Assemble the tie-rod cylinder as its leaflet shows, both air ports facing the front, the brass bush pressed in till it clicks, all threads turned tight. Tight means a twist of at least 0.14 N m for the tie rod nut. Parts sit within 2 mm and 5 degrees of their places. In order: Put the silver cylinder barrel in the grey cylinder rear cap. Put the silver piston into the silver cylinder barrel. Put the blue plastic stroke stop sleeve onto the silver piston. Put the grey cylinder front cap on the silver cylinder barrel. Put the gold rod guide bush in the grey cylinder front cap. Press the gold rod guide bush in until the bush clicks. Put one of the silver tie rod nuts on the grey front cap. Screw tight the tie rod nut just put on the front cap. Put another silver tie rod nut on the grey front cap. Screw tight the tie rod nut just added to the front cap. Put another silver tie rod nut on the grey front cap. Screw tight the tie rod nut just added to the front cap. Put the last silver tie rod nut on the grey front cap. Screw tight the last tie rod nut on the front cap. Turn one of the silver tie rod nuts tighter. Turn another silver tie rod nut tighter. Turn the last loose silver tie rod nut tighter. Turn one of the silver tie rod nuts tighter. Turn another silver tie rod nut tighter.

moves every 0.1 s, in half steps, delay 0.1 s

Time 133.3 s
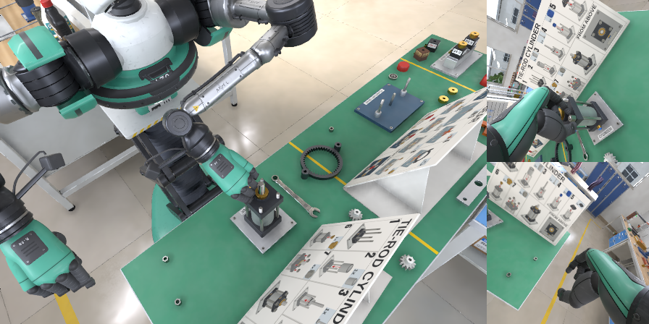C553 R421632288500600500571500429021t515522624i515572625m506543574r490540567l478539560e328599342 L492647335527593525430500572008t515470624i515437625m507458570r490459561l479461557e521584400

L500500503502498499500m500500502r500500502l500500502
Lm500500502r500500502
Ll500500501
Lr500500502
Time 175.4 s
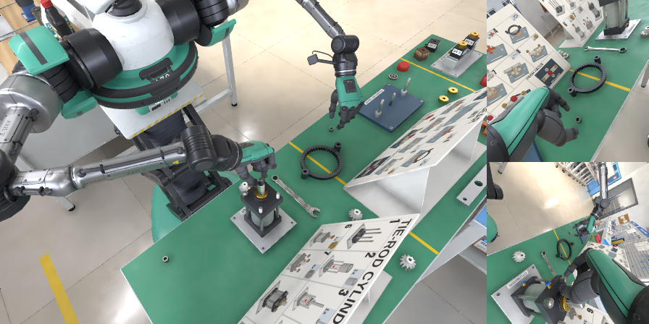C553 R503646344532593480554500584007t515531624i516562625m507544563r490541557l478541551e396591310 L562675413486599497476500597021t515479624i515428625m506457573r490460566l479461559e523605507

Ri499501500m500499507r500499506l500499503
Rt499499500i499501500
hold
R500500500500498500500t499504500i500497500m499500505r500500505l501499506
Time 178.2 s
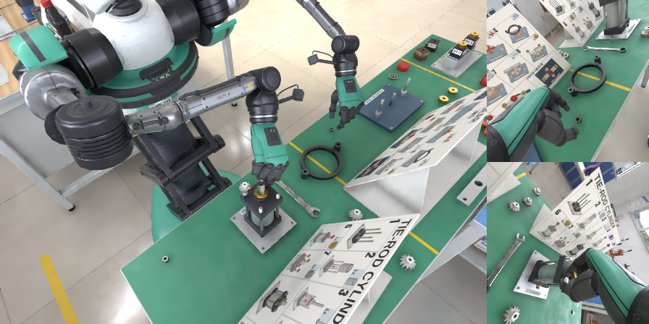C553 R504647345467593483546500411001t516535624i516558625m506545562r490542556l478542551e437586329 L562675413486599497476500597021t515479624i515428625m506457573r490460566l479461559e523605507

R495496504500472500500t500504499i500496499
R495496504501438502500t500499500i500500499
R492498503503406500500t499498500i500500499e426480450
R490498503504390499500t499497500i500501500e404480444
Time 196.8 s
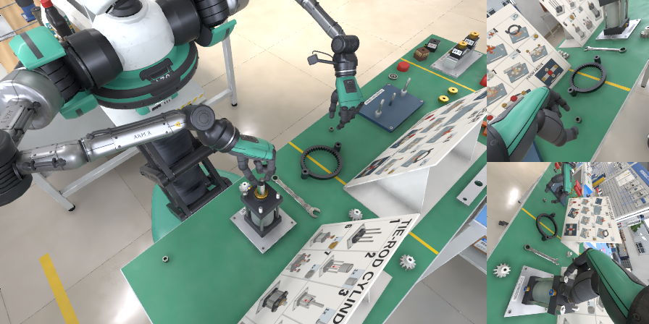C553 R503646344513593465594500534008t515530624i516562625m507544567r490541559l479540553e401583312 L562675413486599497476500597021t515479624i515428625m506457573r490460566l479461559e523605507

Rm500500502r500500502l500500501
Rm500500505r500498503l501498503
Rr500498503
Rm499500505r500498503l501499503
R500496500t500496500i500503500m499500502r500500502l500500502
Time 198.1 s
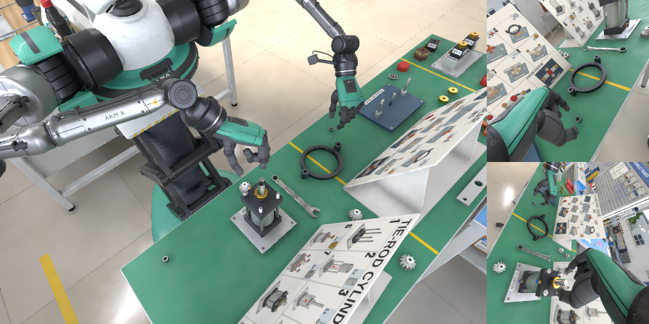C553 R494628338508594468598499521021t515521624i515572625m506543574r490540566l479539559e387577312 L562675413486599497476500597021t515479624i515428625m506457573r490460566l479461559e523605507

R410504442514540502500
R412502441513540501500
R411504439513542501500
R409504440514542499500
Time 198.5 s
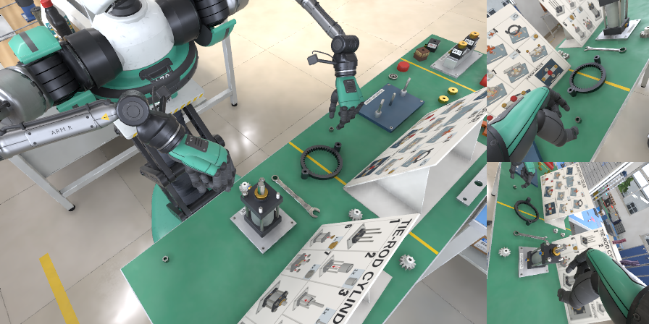C553 R474629326500597477600498491021t515521624i515572625m506543574r490540566l479539559e366583315 L562675413486599497476500597021t515479624i515428625m506457573r490460566l479461559e523605507

R410504442513540498500
R412504441512540499500
R413504442512540499500
R416504443513538498500
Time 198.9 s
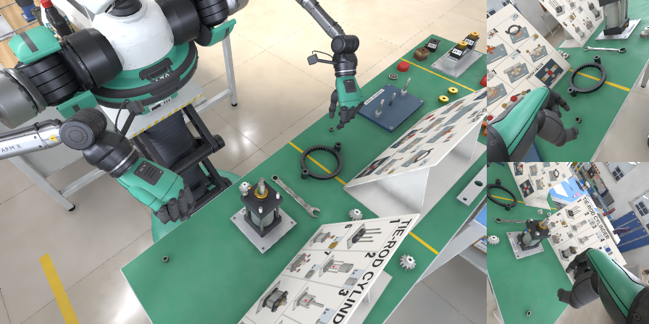C553 R455629313497599487592498462021t515521624i515572625m506543574r490540566l479539559e347591323 L562675413486599497476500597021t515479624i515428625m506457573r490460566l479461559e523605507

R418502446512536496500
R423502450509534496500
R433502455508530497500
R440502459508526497500
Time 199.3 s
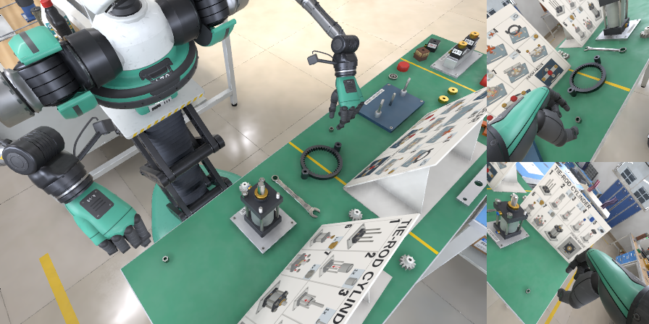C553 R438630302498600496579499439021t515521624i515572625m506543574r490540566l479539559e335597333 L562675413486599497476500597021t515479624i515428625m506457573r490460566l479461559e523605507

R456502470506520498500
R471502481503512498500e489514518
R486500491500506500500e496510508
Re501504502
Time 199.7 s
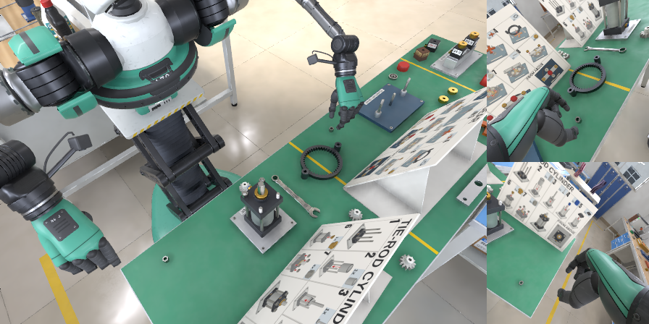C553 R429631296500600500571500429021t515521624i515572625m506543574r490540566l479539559e331600337 L562675413486599497476499597021t515479624i515428625m506457573r490460566l479461559e523605507

hold
hold
hold
hold
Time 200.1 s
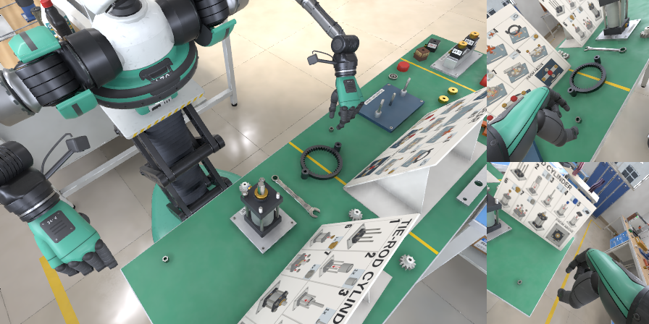C553 R429631296500600500570500429021t515521624i515572625m506543574r490540566l479539559e331600337 L562675413486599497476499597021t515479624i515428625m506457573r490460566l479461559e523605507

hold
L497502500500514500500t500496500i500503500e510490493
L495506496499528498500
L494510495498542501500t500496500
L492512496498548501500t500501500i500499500
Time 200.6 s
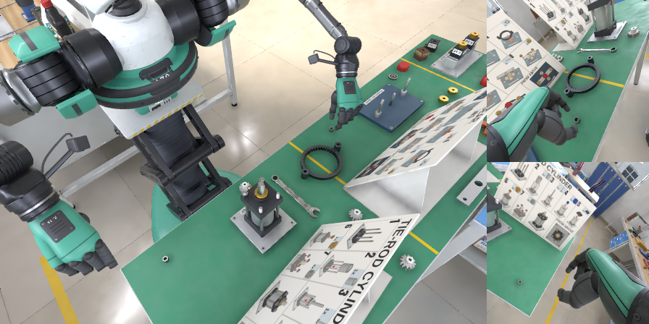C553 R429630296500600500570500429021t515521624i515572625m506543574r490540566l479539559e331600337 L561676412486599500500500600016t515475624i515430625m506457573r490460566l479461559e527603504

L492516496500542500500t500497500i501504500
L493522498500532500500t500499500i500501500
L497524500500518500500
L500524500t500493499i500506499m500500499r500499499l500500499
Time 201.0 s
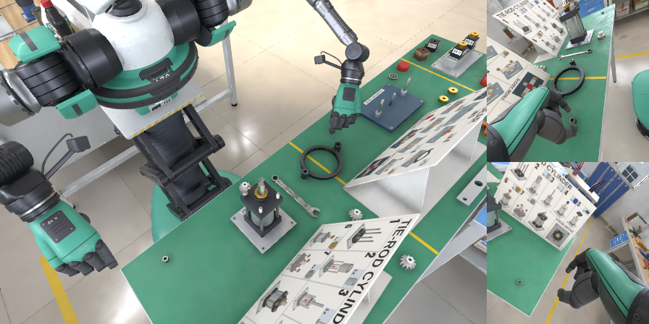C553 R429631296500600500570500429021t515521624i515572625m506543574r490540566l479539559e331600337 L560680412486599502519500598015t515474624i515431625m506457574r490460566l479461559e532601498

L500516500t500499500i499500500m500500501r500499500l500500501
Lt500495499i500505499m500500499r500500499l500500499
Lt500504501i500499501m500500501r500500501l500500501
Lt499504501
Lt500501501i500499501
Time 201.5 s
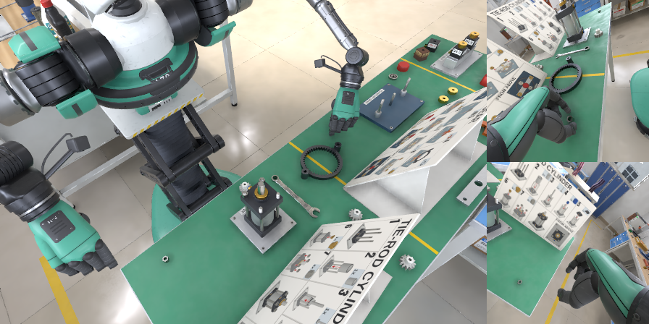C553 R429631296500600500570500429021t515521624i515572625m506543574r490540566l479539559e331600337 L560682412486599502519500598011t515471624i516433625m506457574r490460566l478461560e532601497

Lt500497500i500504500
L500500500t500496500i500505500
Lt500495500i500505500
Li500505500
Lt499496500i500505500
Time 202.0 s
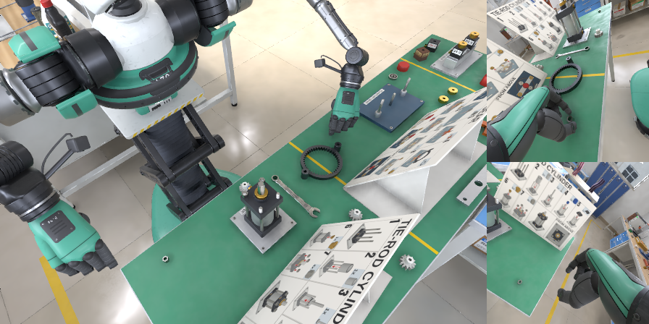C553 R429631296500600500570500429021t515521624i515572625m506543574r490540566l479539559e331600337 L560682412486599502519500598005t515467624i516438626m506457574r490460566l478461560e532601497

Lt500496500i501506500
Lt500496500i501506500
Lt501497499i501505499
Lt501491497i501509496m500500498r500500498l501499498
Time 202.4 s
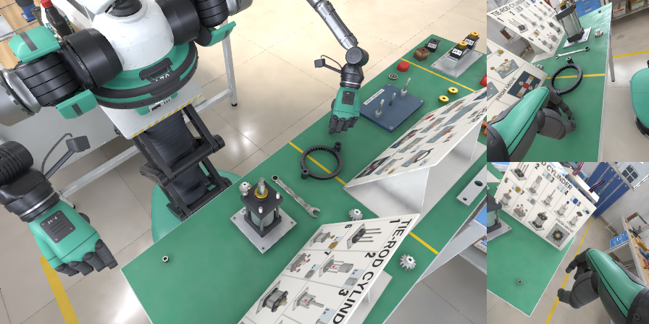C553 R429630296500600500570500429021t515521624i515572625m506543574r490540566l479539559e331600337 L560682412486599502519500598002t515466625i516441627m506457574r490460566l478461560e532601497

Lt501486495i502514494m500500497r500500497
Lt501485495m500500497l501499497
Lt501484495i502514495m500500497r500500497
Lt501485495m500500497r500500497l500500498
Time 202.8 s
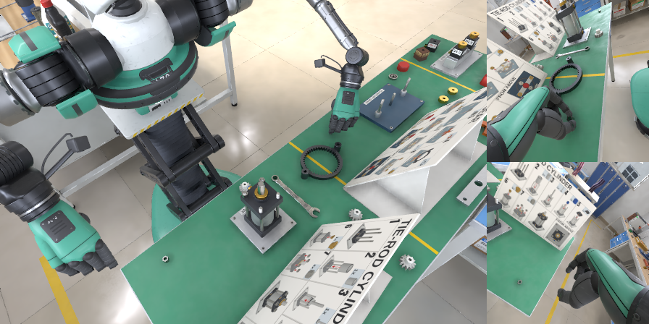C553 R429630296500600500570500429021t515521624i515572625m506543574r490540566l479539559e331600337 L560682412486599502519500598001t515465624i516443625m506457571r490460563l479460557e532601497

Lm500500497l500500498
Lm500500497r500500497l500500498
hold
L500496500t502486495m500500497r500500497l500499498
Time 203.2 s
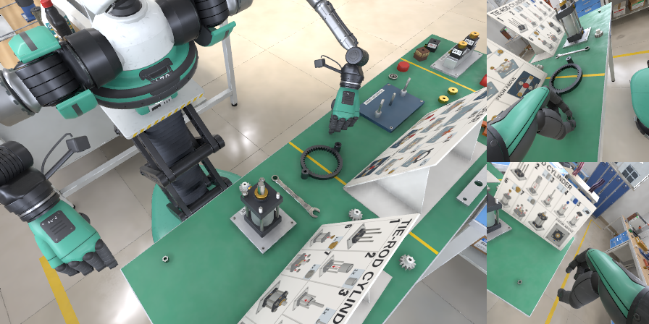C553 R429630296500600500570500429021t515521624i515572625m506543574r490540566l479539559e331600337 L560682412486599502519500598001t515465624i516442625m506456567r490460560l479460555e532601497

L500474500
L498450497
L489432481500492500500m500499497r500499498l500499498
L476426461500482500500
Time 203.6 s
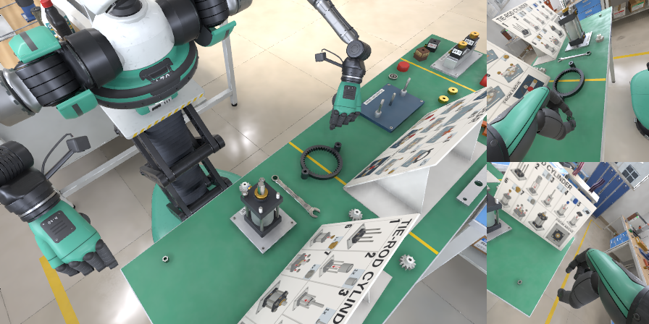C553 R429630296500600500570500429021t515521624i515572625m506543574r490540566l479539559e331600337 L559673410486599502517500599001t515465624i516442625m506456565r490459558l478459553e530601500

R500500500 L461434437500472500500
L449448421500466500500r499499499l500500499
L443456413500462500500
L443456413498460501500
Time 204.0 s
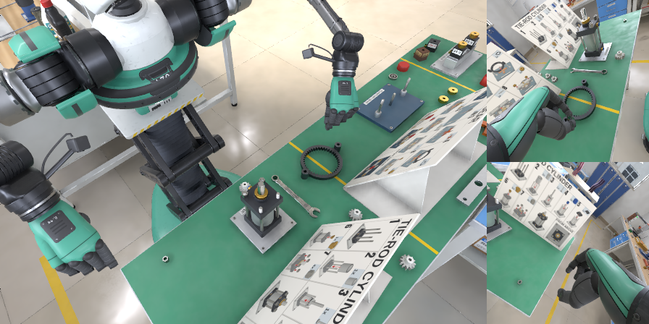C553 R429631296500600500570500429021t515521624i515572625m506543574r490540566l479539559e331600337 L548660392487599499489500599001t515465624i516442625m506455563r490458556l478458551e532600498

L443456413498460501500
L443456413498460501500
L445456411498460501500
L445454411498460501500
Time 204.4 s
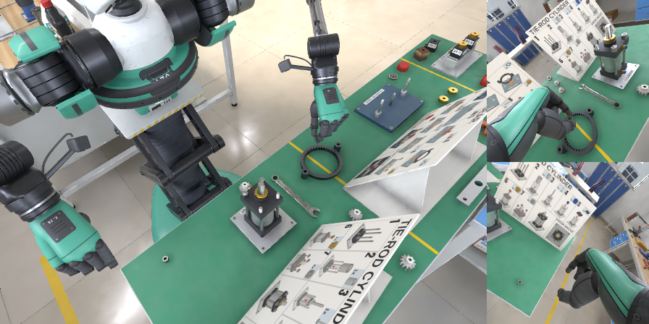C553 R429631296500600500570500429021t515521624i515572625m506543574r490540566l479539559e331600337 L536650373487599495462500592001t515465624i516442625m506455563r490458556l478458551e540594485

L443454413498462501500
L445456414499462498500
L446458416499462498500
L448460419498464501500e505456382
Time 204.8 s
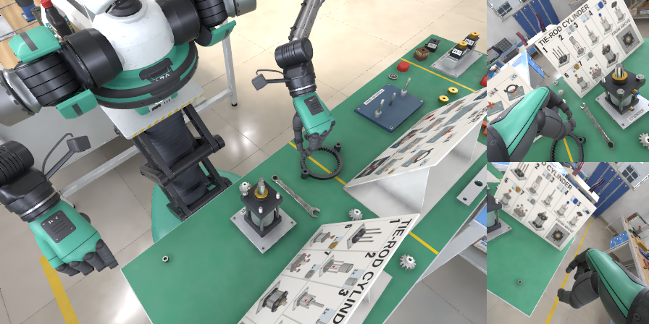C553 R429631296500600500570500429021t515521624i515572625m506543574r490540566l479539559e331600337 L526642357489599492440500580001t515465624i516442625m506455563r490458556l478458551e545587461

L457466435498470501500
L464472447500476500500
L462468441500472500500
L456468430498468501500e468466395
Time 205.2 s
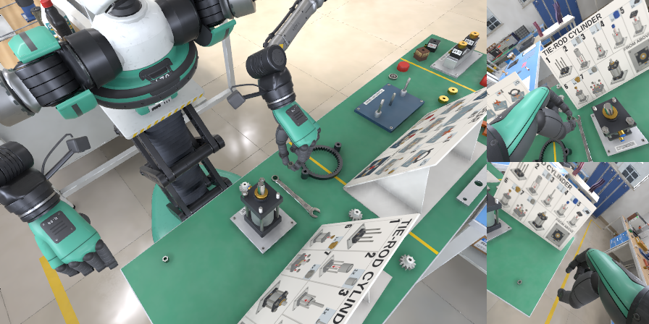C553 R429630296500600500570500429021t515521624i515572625m506543574r490540566l479539559e331600337 L517635343491599489424500566001t515465624i516442625m506455563r490458556l478458551e543580440

L461496440500474500500e469480411
L473528460500484500500
L490536483499492498500
L499530498
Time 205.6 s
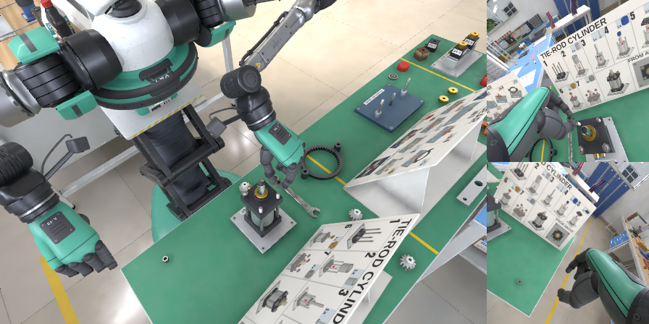C553 R429631296500600500570500429021t515521624i515572625m506543574r490540566l479539559e331600337 L511639333493599488416501554001t515465624i516442625m506455563r490458556l478458551e538579425

L501516502
hold
hold
hold
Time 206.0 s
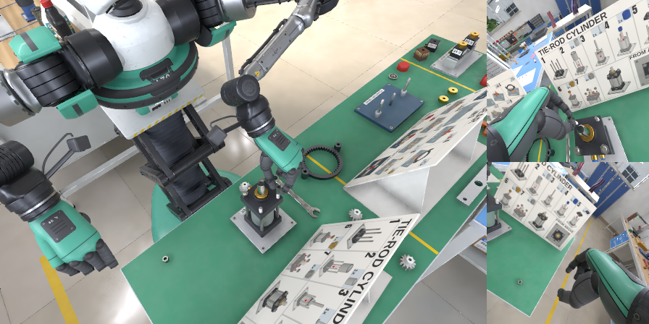C553 R429631296500600500570500429021t515521624i515572625m506543574r490540566l479539559e331600337 L511640333493599488416501554001t515465624i516442625m506455563r490458556l478458551e538580425

hold
hold
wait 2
L500514503
L500526503
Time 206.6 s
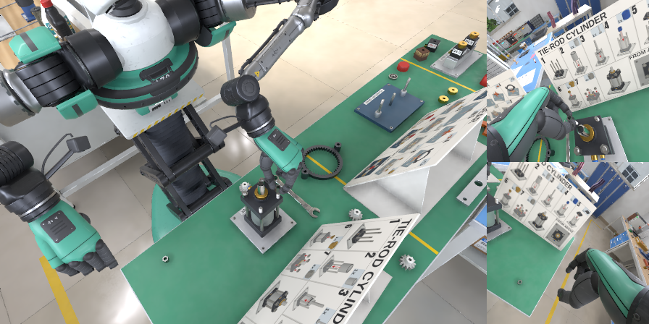C553 R429631296500600500570500429021t515521624i515572625m506543574r490540566l479539559e331600337 L511642334493599488416501554001t515465624i516442625m506455563r490458556l478458551e538580425

L501526502
L500520500
hold
hold
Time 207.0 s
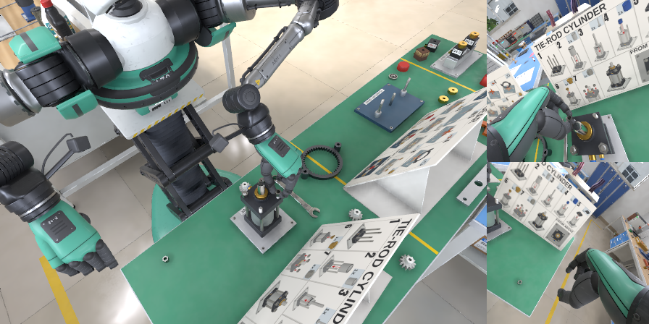C553 R429631296500600500570500429021t515521624i515572625m506543574r490540566l479539559e331600337 L512646334493599488416501554001t515465624i516442625m506455563r490458556l478458551e538582424

hold
hold
L500508500
L500514500
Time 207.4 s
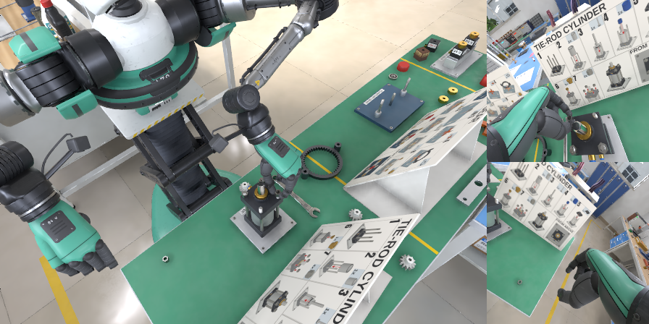C553 R429631296500600500570500429021t515521624i515572625m506543574r490540566l479539559e331600337 L511647334493599488416501554001t515465624i516442625m506455563r490458556l478458551e538582424

L498512501
hold
L500502500501500502500
hold
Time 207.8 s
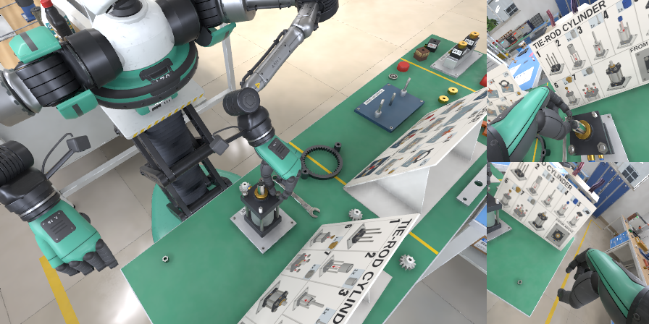C553 R429631296500600500570500429021t515521624i515572625m506543574r490540566l479539559e331600337 L512647334493599488416500554001t515465624i516442625m506455563r490458556l478458551e539583424

hold
L500500500500516500500e505496514
L500498500500538500500
L500498497500570500500
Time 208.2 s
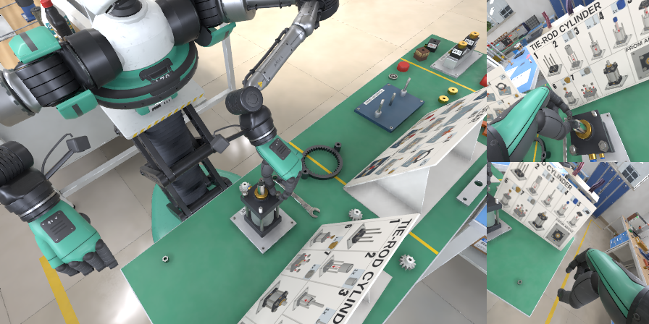C553 R429631296500600500571500429021t515521624i515572625m506543574r490540566l479539559e331600337 L512647334491599489424500565001t515465624i516442626m506455563r490458556l478458551e540583427

L500500497500594500500e521508559
L500500500500596500500e514496549
L499500498500588500500
L499500496500580500500
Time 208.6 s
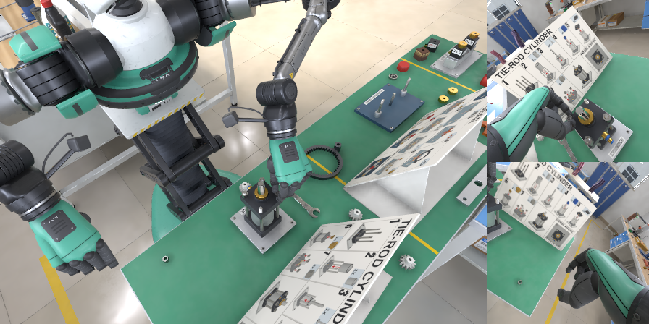C553 R429631296500600500570500429021t515521624i515572625m506543574r490540566l479539559e331600337 L511647334487599498481500598001t515465624i516442625m506455563r490458556l478458551e543584437

L500498497500578500500
L498498497500578500500e503554488
L498498497498582501500e498578470
L496498498500594500500e487576448
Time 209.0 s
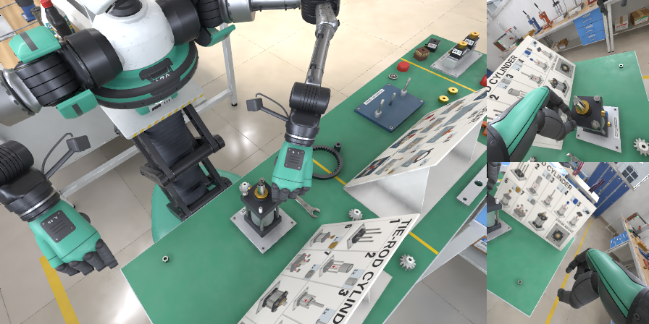C553 R429630296500600500570500429021t515521624i515572625m506543574r490540566l479539559e331600337 L512647333488599506546500589002t516466624i516443625m506455563r490458556l478458551e544595434

L496500498500600500500
L496500498500592500500
L494498499500572500500
L496498501500540500500
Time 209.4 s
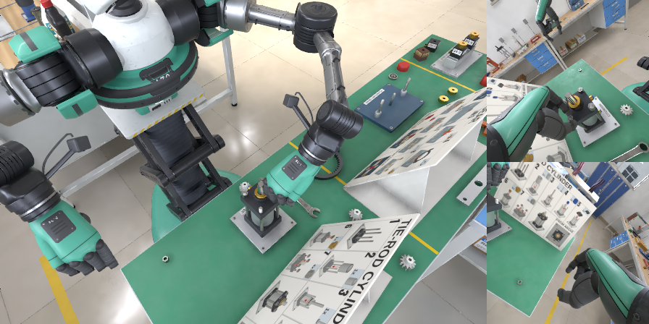C553 R429631296500600500570500429021t515521624i515572625m506543574r490540566l479539559e331600337 L511647333493599511586501551002t517466624i516444625m506455563r490458556l478458551e538603420

hold
hold
L502498499502488499500t500486496i502511496r500499500
L506498498503472498500t500494498i501505498e511490522
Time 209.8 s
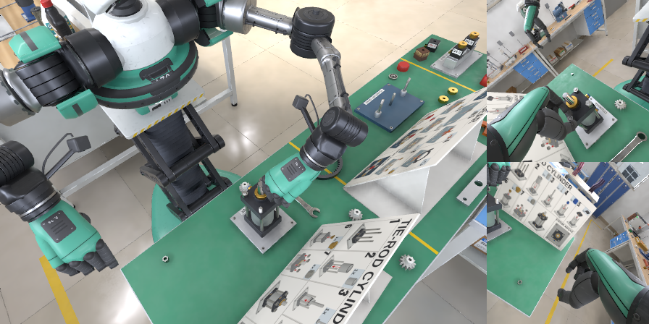C553 R429631296500600500570500429021t515521624i515572625m506543574r490540566l479539559e331600337 L511647333493599511587501549002t517467624i516444625m506455563r490458556l478458551e537603419

L507498500502438499500t500501500i500499500r500501500
L507498502502406499500r500501500
L504498505500400500500t500502500i500499500e530470578
L502500506498408501500t500502500i500499500
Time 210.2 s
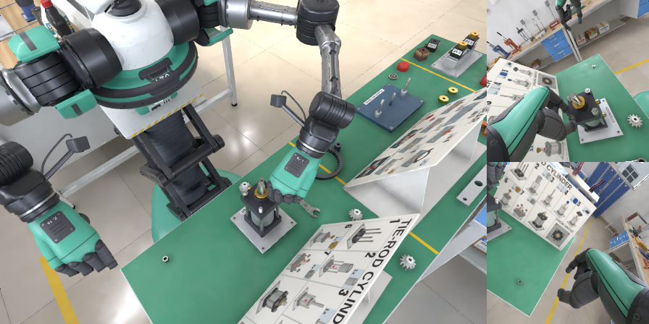C553 R429631296500600500570500429021t515521624i515572625m506543574r490540566l479539559e331600337 L512647333487599505539500592006t517469625i516441626m506455563r490459556l478458551e543599433

L499500506498412501500t500504500i499498500
L498500504500414500500t500502500i499498499
L498500504502416499500t500501500e500484503
L498500504500410500500m500500501e497516485
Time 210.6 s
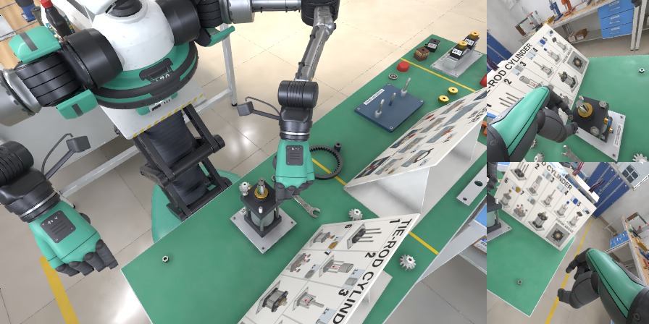C553 R429630296500600500570500429021t515521624i515572625m506543574r490540566l479539559e331600337 L512647334486599498484499599009t517471625i515439625m506455563r490459556l478458551e545593438

L497500502499396498500t499499500i500498500m500502504r500501504l500501501
L497500502499396498500m500501507l501502505
L496496501499408498500
L498498501500438497500t499500500m500500504r500499504
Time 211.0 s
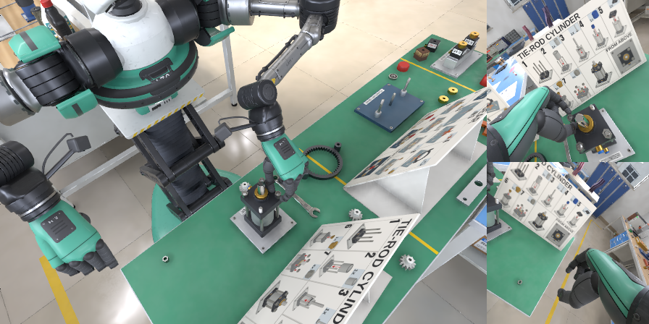C553 R429631296500600500570500429021t515521624i515572625m506543574r490540566l479539559e331600337 L511647334490599488423500564009t516470625i516437625m507457569r490460560l478460555e542596429

L498500501502472499500m500500504r500500504l500500502
Lm500500502r500499503l500500502
Lm500500502r500500502
L500500500r500500502l500500502
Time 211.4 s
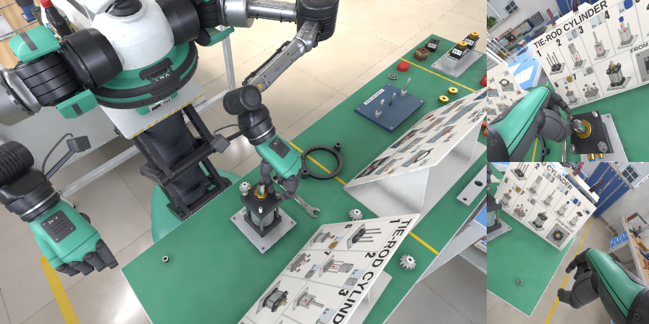C553 R429631296500600500571500429021t515521624i515572625m506543574r490540566l479539559e331600337 L512647334492599488416500554008t514470624i516437625m507457572r490459564l478460557e541596425

hold
Lt502501500r500501501
Ll501500500
Lt502499500i500499500m500499502r500500501l501501501
L497500500500496500500t501496500i500503500r500500501
L497500500500488500500l500500501
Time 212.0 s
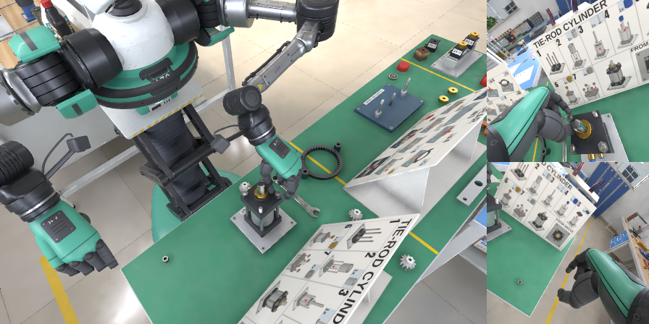C553 R429631296500600500570500429021t515521624i515572625m506543574r490540566l479539559e331600337 L512647334492599488416500554008t515470624i516436625m507457573r490460566l479461559e540596425

Lt500496500
L502500499t500496500i499499500
Li500499500
Lt501500500i500501500
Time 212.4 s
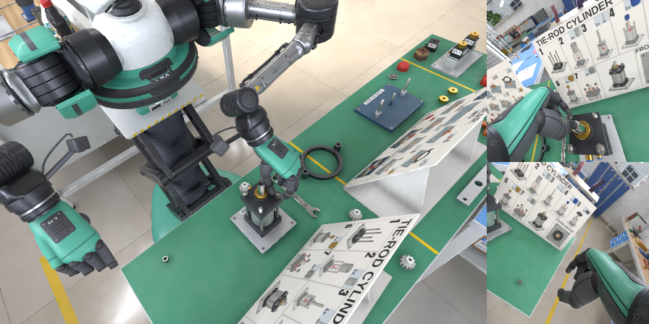C553 R429631296500600500570500429021t515521624i515572625m506543574r490540566l479539559e331600337 L511647334493599488413500550003t515465624i515438625m507456574r490460566l479461560e540596424

L503500500500512500500t501495498i501506498m500500499r500500499l500500499
L503500498500528500500t501494498i501508498m500500497r500500497l501500497
L503500498500560500500t500494498i501506498e517496547
L503500498502592499500t500493498i501505499m500500497r500500497
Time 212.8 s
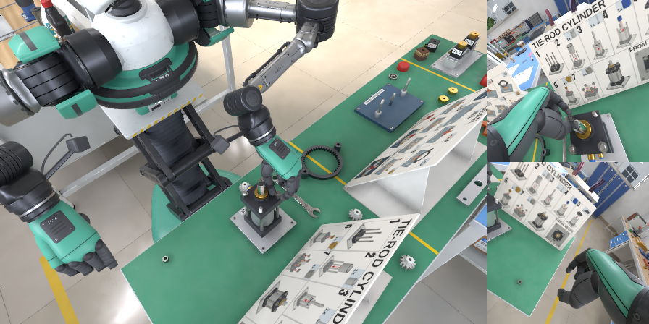C553 R429631296500600500570500429021t515521624i515572625m506543574r490540566l479539559e331600337 L511648334490599490427500568002t516465624i516441624m507456572r490460564l479461557e542596429

L504500499499602498500t500491497i501506498m500500497r500500497l500500498e518498561
L506500498497596500500t499490497m500500497l500500498
L505498496498592501500t499488496i501508498m500500497r500500497l500500498
L504498495500588500500t498487495i501509497m500500497r500500497l501499498
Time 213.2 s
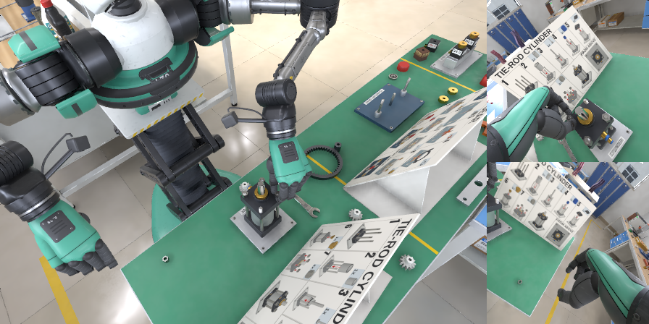C553 R429630296500600500570500429021t515521624i515572625m506543574r490540566l479539559e331600337 L511648334487599499491500600001t517465624i516442624m507456569r490460561l479461555e545597438

L505498494500586500500m500500497l501499498
L505498494498588501500t498486495m500500497r500499497l500499498
L505498494498594501500t498487496m500500497l500499498
L502498493498596501500m500500497
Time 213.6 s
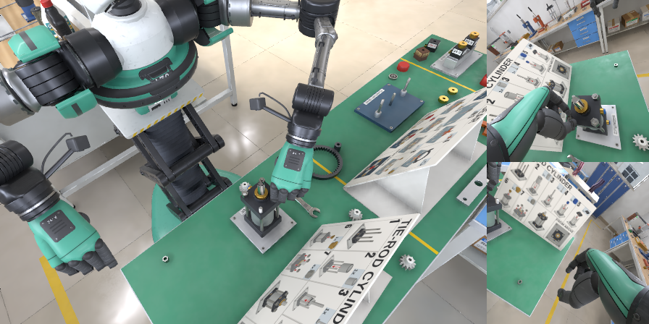C553 R429630296500600500570500429021t515521624i515572625m506543574r490540566l479539559e331600337 L511648334488599507546499589001t518465624i516443624m507456565r490460558l479459553e543602431

L502498493498590501500m500499498r499499499l500499499
L502498493500574500500
L501498494500542500500
L501498494500516500500t495487496i502509497r500498499
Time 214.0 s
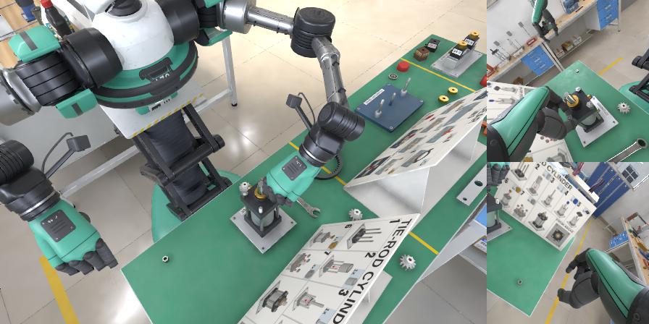C553 R429630296500600500571500429021t515521624i515572625m506543574r490540566l479539559e331600337 L512648334494599512588500547001t519465624i516442624m507455563r490459557l478458551e537605419

hold
L501498494500500500500
hold
L501498494500496500500t496491497i500507498
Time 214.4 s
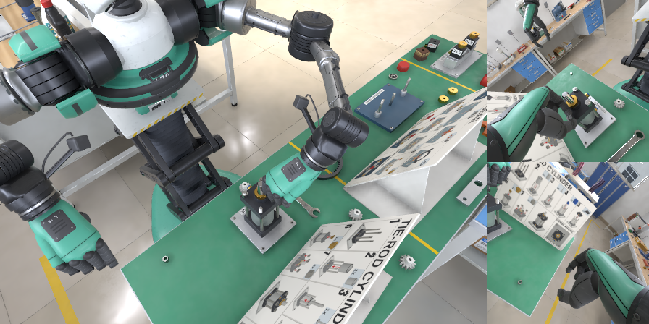C553 R429630296500600500571500429021t515521624i515572625m506543574r490540566l479539559e331600337 L512648334494599512589500546001t519464624i517442624m507455563r490457556l478458551e536605418

L502498496500486500500t499497499i500502499
L504498495500470500500t500501500i500499500e516492528
L505498496500434500500t500501500i500498500
L506498501500404500500t500501500i500498500
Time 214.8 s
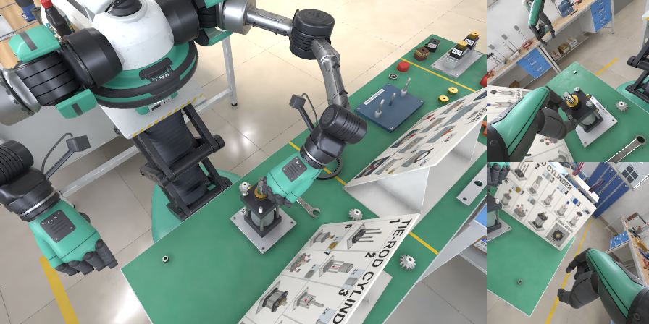C553 R429631296500600500570500429021t515521624i515572625m506543574r490540566l479539559e331600337 L512647333492599511580500560004t520467625i517440625m507455563r490457556l478458551e540604425

L501498504498400501500t499501500i500498500
L496498505498406501500i500499500e518466559
L496498505498410501500i500501500
L498498504498414501500e505490524
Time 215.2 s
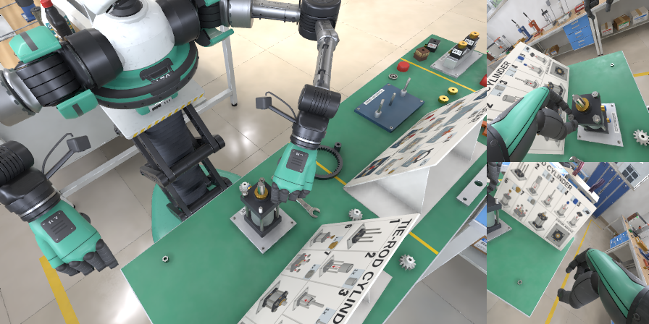C553 R429630296500600500570500429021t515521624i515572625m506543574r490540566l479539559e331599337 L512647334487599503520500598006t519468625i517439625m507455563r490457556l478458551e545598438

L497502502500412500500e501528504
L497502502500402500500e493544478
L498500504500392500500
L498498501500398500500
